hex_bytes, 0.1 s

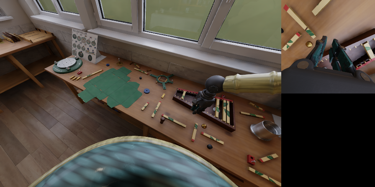R 365 570 348, 1 100 -1, -8 1 100, 19. Base. Head 15 49. Camera 1393, 0 76 65, 100 0 0

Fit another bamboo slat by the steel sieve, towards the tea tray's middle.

9057918007F97F6937D52800800800800800
